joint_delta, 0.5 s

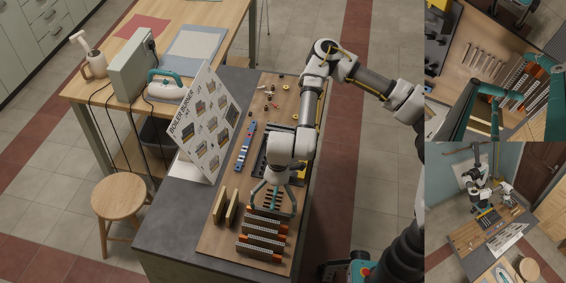R joints 112 26 -103 117 102 -79 4, 502 -1 79, 0 0 -100, 11 99 0, 121, tips 0 53 154, 65 36 201, -64 36 201. Torso joints 304. Base. Camera 486 730 1202, 19 -64 -74, -98 -20 -7

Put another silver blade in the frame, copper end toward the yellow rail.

R534499520488545478488485t500500500i494498501m505500501 T499 B500500500
